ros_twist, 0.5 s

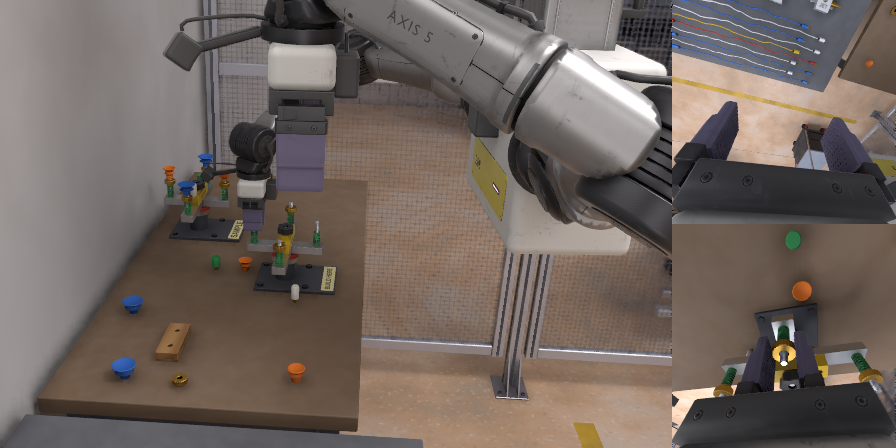R 478 -342 982, 0 0 -100, -8 -100 0, 25. L 380 440 1387, 0 0 -100, 0 -100 0, 94. Base. Camera 379 1058 1592, -5 -92 -40, -100 4 4

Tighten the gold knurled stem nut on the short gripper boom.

right_twist: {linear: {x: 0.001, y: 0.000, z: -0.001}, angular: {x: 0.02, y: 0.01, z: -2.21}}
right_gripper: {position: 0.000}
left_twist: {linear: {x: 0.000, y: 0.000, z: 0.000}, angular: {x: 0.00, y: 0.00, z: 0.00}}
left_gripper: {position: 0.094}
cmd_vel: {linear: {x: 0.000, y: 0.000}, angular: {z: 0.000}}
